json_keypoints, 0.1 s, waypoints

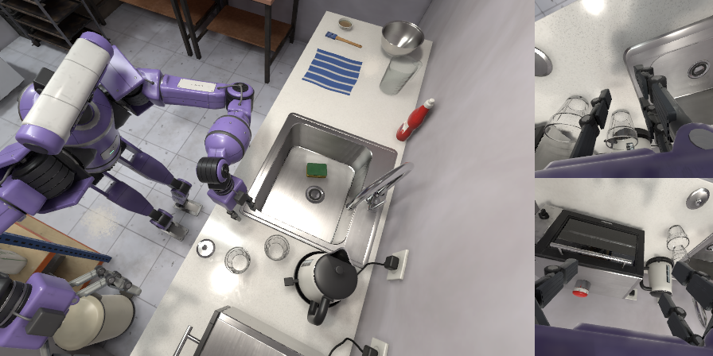R 525 -376 1261, 57 2 -82, -3 100 0, 128. L 599 2 1006, 28 -4 -96, 13 99 -1, 44. Camera 779 -197 1844, -16 38 -91, 91 42 1
{"right": {"points": [456.4, -377.8, 1359.4, 527.3, -449.7, 1261.1, 522.7, -301.9, 1260.9]}, "left": {"points": [565.9, 7.1, 1121.3, 603.7, 33.7, 1006.0, 595.2, -29.8, 1006.4]}}

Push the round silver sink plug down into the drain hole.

{"right": {"points": [455.9, -377.6, 1359.5, 526.9, -449.4, 1261.2, 522.3, -301.4, 1261.1]}, "left": {"points": [526.9, -83.2, 1121.8, 568.8, -60.2, 1007.2, 555.0, -122.7, 1007.5]}}
